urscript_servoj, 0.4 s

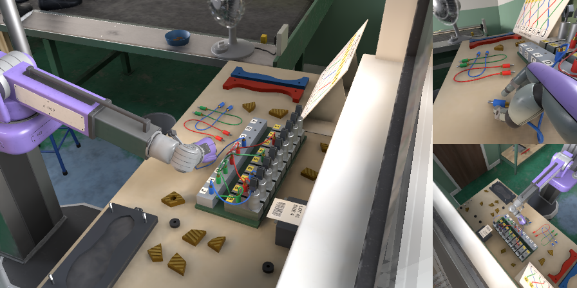R joints 2 77 160 57 -91 -50, 615 165 24, -56 44 -70, 56 82 7, 8, tips 15 29 122, 15 66 123, 6 36 87, -9 31 78, -18 32 70. Torso joints 590. Base. Camera 1186 -884 962, -34 72 -61, 92 40 -4
servoj([0.0332, 1.3456, 0.160, 1.0033, -1.5870, -0.8669])
rq_move(234)
set_thumb([0.015, 0.029, 0.122])
set_index([0.015, 0.066, 0.123])
set_middle([0.006, 0.036, 0.087])
set_ring([-0.009, 0.031, 0.078])
set_little([-0.018, 0.032, 0.070])
set_torso([0.590])
set_base([0.000, 0.000, 0.0000])

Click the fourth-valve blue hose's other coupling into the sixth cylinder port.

servoj([0.0286, 1.3161, 0.160, 1.0035, -1.5679, -0.8887])
rq_move(254)
set_thumb([0.015, 0.032, 0.121])
set_index([0.016, 0.062, 0.122])
set_middle([0.006, 0.037, 0.086])
set_ring([-0.009, 0.031, 0.077])
set_base([0.000, 0.000, -0.0003])
